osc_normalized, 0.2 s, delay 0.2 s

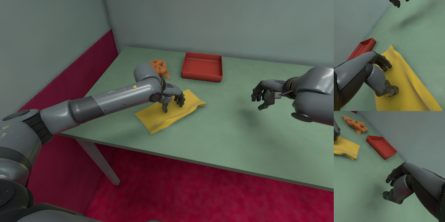R 616 -238 105, 7 2 -100, 96 27 8, 26, tips 17 26 123, 25 68 125, 6 68 125, -15 69 121. L 596 95 25, -1 -1 -100, -72 69 0, 59, tips 17 -9 123, 27 -84 125, 6 -85 125, -16 -85 121. Base. Head 13 49. Camera 127 17 534, 64 14 -75, 22 -98 0

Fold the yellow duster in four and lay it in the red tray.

[0.000, 0.000, 0.000, 0.000, 0.000, 0.000, 0.44, 0.000, 0.000, 0.000, 0.000, 0.000, 0.000, 0.000, 0.000, 0.000, 0.000, 0.000, 0.000, 0.001, 0.000, -0.022, 0.000, 0.000, 0.000, -0.23, 0.000, 0.000, 0.000, 0.000, 0.000, 0.000, 0.000, 0.000, 0.000, 0.000, 0.000, 0.000, 0.000, 0.000, 0.000, 0.000, 0.000]
